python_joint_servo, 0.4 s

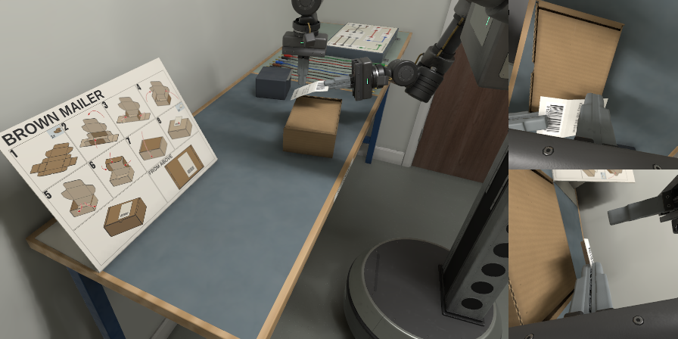R joints 15 12 -78 124 69 -36 -103, 462 -4 142, 93 34 -17, 17 1 98, 0. L joints 109 6 -116 94 -65 17 92, 525 68 178, 0 0 -100, 100 9 0, 0. Torso joints 812. Base. Camera 339 984 566, 27 -75 -60, -94 -33 -1
right.servo_j([0.267, 0.208, -1.370, 2.164, 1.196, -0.635, -1.803])
right.gripper.move(0.000)
left.servo_j([1.897, 0.106, -2.028, 1.634, -1.133, 0.300, 1.605])
left.gripper.move(0.000)
torso.move(0.812)
base.move(0.000, 0.000, 0.000)

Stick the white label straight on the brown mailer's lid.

right.servo_j([0.181, 0.104, -1.359, 2.090, 1.181, -0.555, -1.857])
left.servo_j([1.895, 0.103, -2.030, 1.630, -1.132, 0.299, 1.604])
torso.move(0.813)
